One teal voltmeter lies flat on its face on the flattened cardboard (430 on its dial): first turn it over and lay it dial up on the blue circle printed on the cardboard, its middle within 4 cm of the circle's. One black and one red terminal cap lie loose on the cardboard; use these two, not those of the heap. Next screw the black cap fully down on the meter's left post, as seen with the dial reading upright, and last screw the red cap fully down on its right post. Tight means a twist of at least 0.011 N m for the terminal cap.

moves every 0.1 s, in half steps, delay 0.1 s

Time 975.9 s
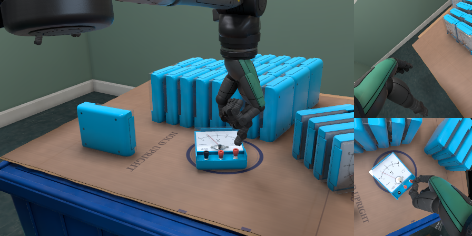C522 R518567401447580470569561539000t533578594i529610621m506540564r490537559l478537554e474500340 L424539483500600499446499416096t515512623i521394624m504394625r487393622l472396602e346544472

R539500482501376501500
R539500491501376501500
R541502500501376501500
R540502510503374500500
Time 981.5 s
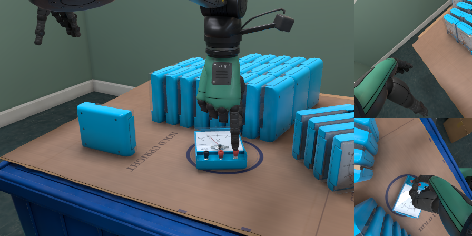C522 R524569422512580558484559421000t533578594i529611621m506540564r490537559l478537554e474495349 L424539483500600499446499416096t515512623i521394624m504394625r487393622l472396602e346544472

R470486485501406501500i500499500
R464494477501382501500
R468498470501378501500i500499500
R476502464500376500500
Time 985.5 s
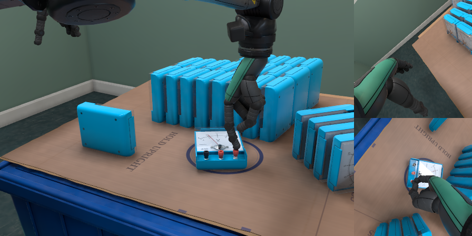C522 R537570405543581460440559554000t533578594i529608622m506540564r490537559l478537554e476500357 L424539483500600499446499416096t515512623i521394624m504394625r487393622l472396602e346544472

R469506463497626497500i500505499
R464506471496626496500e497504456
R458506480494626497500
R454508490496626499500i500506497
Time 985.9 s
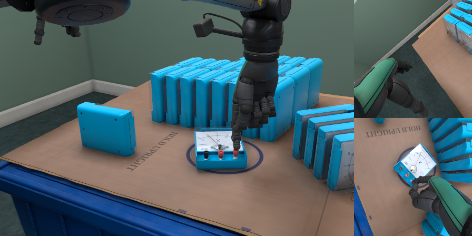C522 R529570397497580441503559580000t533578594i529609623m506540564r490537559l478537554e475500348 L424538482500600499446499416096t515512623i521394624m504394625r487393622l472396602e346544472

R455508498496626499500
R455508510494624500500i500507497
R458508518494624500500i500505497
R465508528494626500500
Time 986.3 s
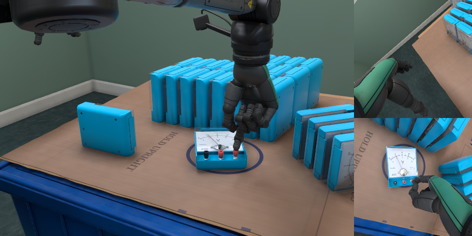C522 R518570399452580465564559549000t533578594i528611622m506540564r490537559l478537554e474500339 L424538482500600499446499416096t515512623i521394624m504394625r487393622l472396602e346544472

R471508533496626502500i500503498
R480506539496626502500
R488506541497626503500i500502499e503500506
R500506544497626503500i500502499
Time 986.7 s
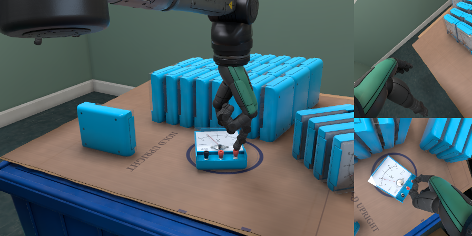C522 R513570410444580521576559474000t533578594i529611620m506540564r490537559l478537554e473500337 L424539483500600499446499416096t515512623i521394624m504394625r487393622l472396602e346544472

R510508542497626503500
R518508539497626503500i500503499
R528508535500626503500
R536508526500626503500
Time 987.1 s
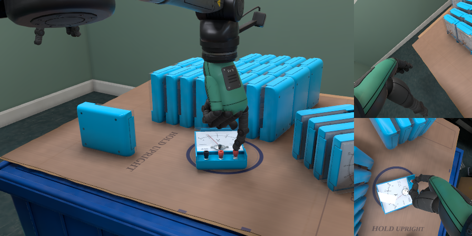C522 R517570419474580553536559428000t533578594i529611620m506540564r490537559l478537554e474497344 L424538482500600499446499416096t515512623i521394624m504394625r487393622l472396602e346544472

R539508517500618503500
R527508509501576501500i500502500
R511508503501532501500
Ri500501500
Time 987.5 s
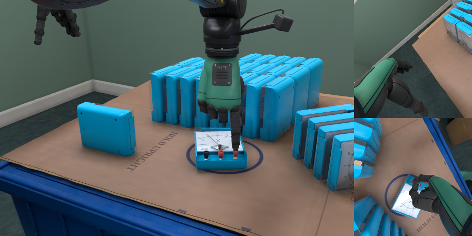C522 R525570423512581558484559421000t533578594i529611621m506540564r490537559l478537554e474494350 L424538483500600499446499416096t515512623i521394624m504394625r487393622l472396602e346544472

Ri499500500
hold
Ri499501500
R499504499
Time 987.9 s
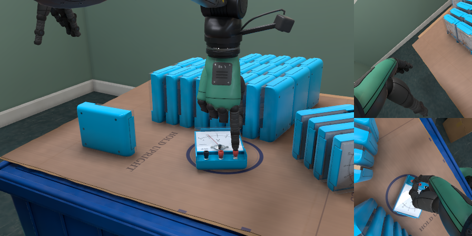C522 R525570423512581557483559421000t533578594i529610621m506540564r490537559l478537554e474494351 L424538482500600499446499416096t515512623i521394624m504394625r487393622l472396602e346544472

R499500499
R499496499
R499488499
R490484493503470500500
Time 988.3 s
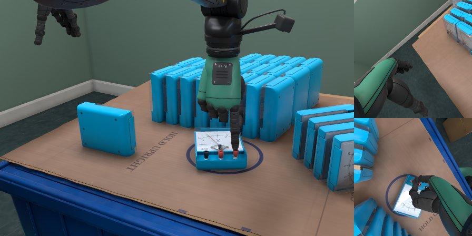C522 R524570423512581558483559421000t533578594i528611621m506540564r490537559l478537554e474494350 L424539483500600499446499416096t515512623i521394624m504394625r487393622l472396602e346544472

R474484489503422500500i500499500
R466492481501388501500
R467496474501378501500i501499500e496524458
R474500467501376501500
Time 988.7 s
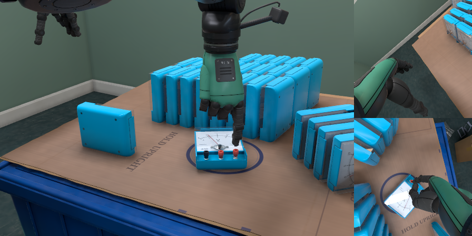C522 R518567419479580556528560425000t533578594i528610621m506540564r490537559l478537554e474497342 L424538482500600499446499416096t515512623i521394624m504394625r487393622l472396602e346544472

R479502461501376501500
R489498459501376501500
R496500458500376500500
R507500457500376500500
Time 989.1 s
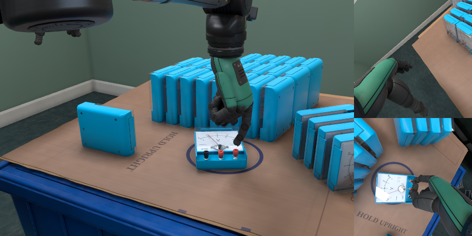C522 R513567410443579520575561474000t533578594i529610621m506540564r490537559l478537554e473500338 L424538483500600499446499416096t515512623i521394624m504394625r487393622l472396602e346544472

R516502460501376501500
R525500465501376501500
R530500471501376501500
R536500479501376501500
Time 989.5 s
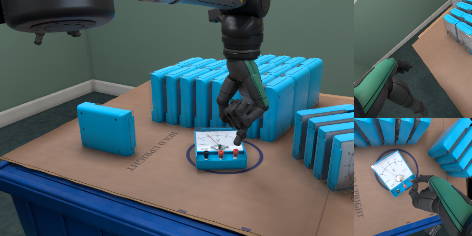C522 R518567400448580469568561541000t533578594i529610621m506540564r490537559l478537554e474499341 L424539483500600499446499416096t515512623i521394624m504394625r487393622l472396602e346544472

R541502486501376501500
R541502498503376500500
R541500506503376500500e508506538
R540500516503376500500
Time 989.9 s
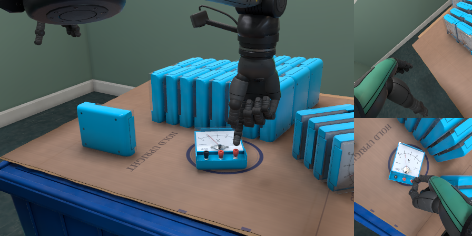C522 R528568398490580441512560579000t533578594i529610621m506540564r490537559l478537554e475498350 L424539483500600499446499416096t515512623i521394624m504394625r487393622l472396602e346545472

R536502523500376500500
R531498532501376501500
R521500536501376501500
R512502539503376500500
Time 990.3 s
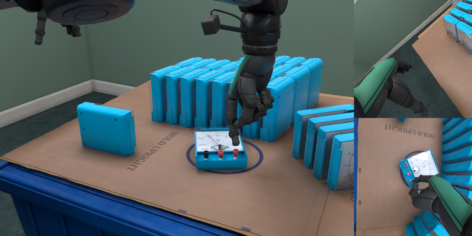C522 R537568405544580459440560554000t533578594i529610621m506540564r490537559l478537554e476499357 L424538483500600499446499416096t515512623i521394624m504394625r487393622l472396602e347545472

R504502542503376500500
R494500541501376501500
R487500540501376501500
R478500535501376501500
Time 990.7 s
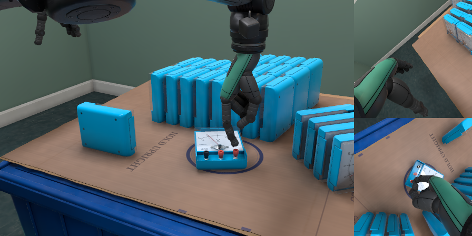C522 R537568414560580502420560497000t533578594i529610621m506540564r490537559l478537554e476499356 L424539483500600499446499416096t515512623i521394624m504394625r487393622l472396602e347545472

R470500529501376501500
R474498522501406501500
R488498510500454500500
hold
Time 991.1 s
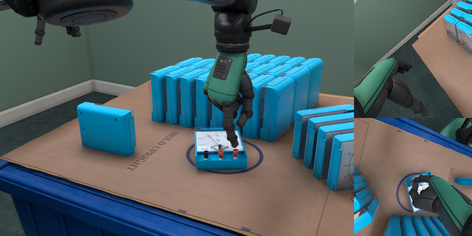C522 R532568421543580542443560444000t533578594i529610621m506540564r490537559l478537554e476500352 L424538483500600499446499416096t515512623i521394624m504394625r487393622l472396602e347545472

hold
R500502500
R500510500
R503518500500508500500
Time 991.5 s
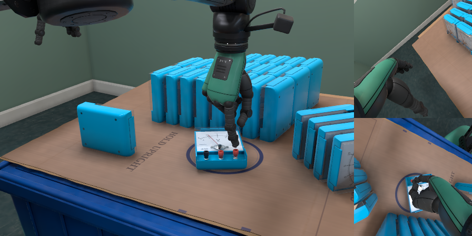C522 R532569421542580542443560443000t533578594i529610621m506540564r490537559l478537554e476500352 L424539483500600499446499416096t515512623i521394624m504394625r487393622l472396602e347545472

R514516491500548500500
R528510479500592500500
R532508469499618499500
R527508463500626497500i499502499
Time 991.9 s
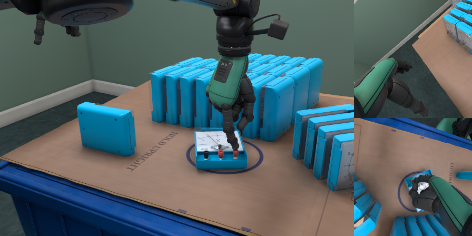C522 R536570418555581521425559471000t533578594i529608622m506540564r490537559l478537554e476500357 L424538482500600499446499416096t515512623i521394624m504394625r487393622l472396602e346545472

R517508456500626497500i499503499
R510508452500626497500
R499508452498626496500i499504499
R489506454498626496500i499505499e499506472
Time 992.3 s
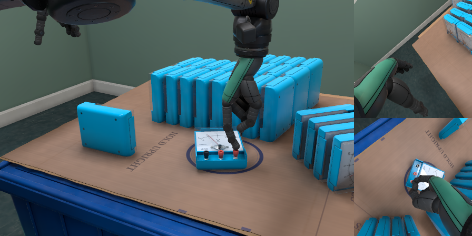C522 R538570407551581470429559539000t533578594i529607622m506540564r490537559l478537554e476500358 L424538483500600499446499416096t515512623i521394624m504394625r487393622l472396602e346545472

R481506457498626496500i499504499
R471506461496626496500i499506498
R464508471494626497500
R458508480496626499500i500505498
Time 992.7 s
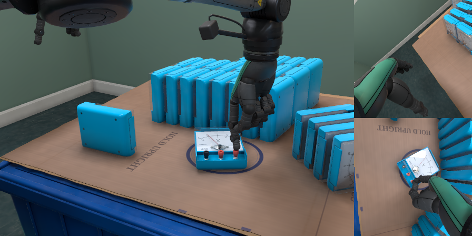C522 R531570398510581442485559579000t533578594i528609622m506540564r490537559l478537554e475500351 L424538482500600499446499416096t515512623i521394624m504394625r487393622l472396602e346544472

R456508488496626499500i501505498
R453508497496626499500
R456508508493626499500i501505498
R458508518494626500500i501505498
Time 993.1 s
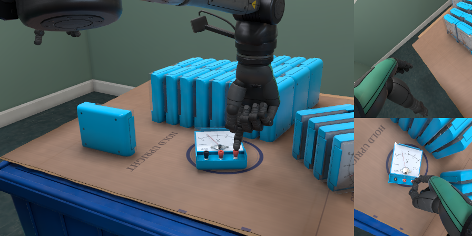C522 R521570398461581456552559562000t533578594i528610621m506540564r490537559l478537554e474500341 L424538482500600499446499416096t515512623i521394624m504394625r487393622l472396602e346544472

R465508528496624502500
R471508533496624502500
R480508539494626503500e500502497
R488508541496626504500
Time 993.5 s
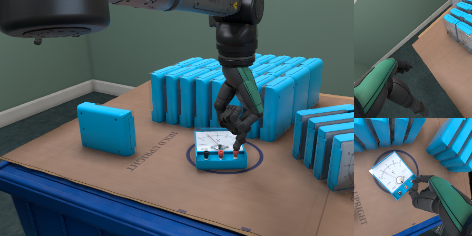C522 R513570406441581501581559500000t533578594i529610621m506540564r490537559l478537554e473501337 L424538482500600499446499416096t515512623i521394624m504394625r487393622l472396602e346544472

R500508544499626504500i501504499
R510508542499626504500
R518510539499626504500i501503499
R528510535500626503500
